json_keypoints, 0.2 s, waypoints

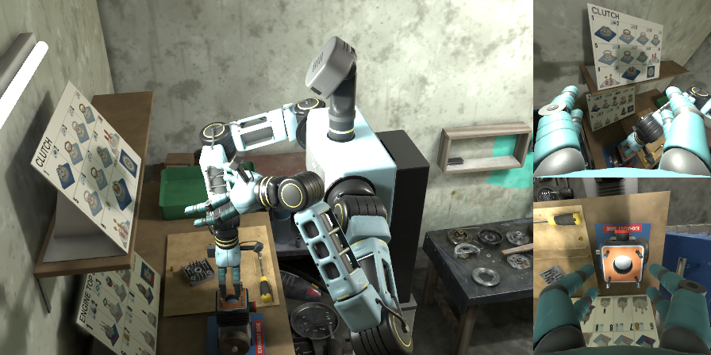R 354 51 243, 0 0 -100, 10 99 0, 71, tips 19 -44 131, 19 43 131, -19 43 131, -19 -43 131. L 385 204 639, 74 -59 -32, -54 -81 24, 112, tips 19 66 131, 19 -66 131, -19 -66 131, -19 66 131. Base. Camera 399 1167 1305, -11 -83 -55, -99 16 -3
{"right": {"points": [354.5, 51.6, 363.3, 349.6, 6.0, 243.5, 359.2, 96.3, 243.1], "thumb": [18.7, -43.5, 131.0], "index": [18.6, 43.5, 131.2], "middle": [-18.6, 43.5, 131.3], "ring": [-18.6, -43.2, 131.5]}, "left": {"points": [296.0, 274.9, 678.3, 349.1, 151.0, 655.0, 420.4, 257.3, 624.0], "thumb": [18.6, 66.1, 131.0], "index": [18.6, -66.2, 131.0], "middle": [-18.6, -66.2, 131.0], "ring": [-18.6, 66.2, 131.0]}, "base": [0.0, 0.0, 0.000]}

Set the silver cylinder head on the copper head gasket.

{"right": {"points": [355.8, 25.2, 382.0, 351.6, -32.9, 260.8, 372.3, 86.6, 263.5], "thumb": [18.7, -59.1, 131.0], "index": [18.6, 59.1, 131.2], "middle": [-18.6, 59.2, 131.3], "ring": [-18.6, -58.8, 131.4]}, "left": {"points": [295.9, 275.0, 678.4, 349.0, 151.0, 654.8, 420.3, 257.4, 624.1]}, "base": [-0.2, 0.1, 0.000]}
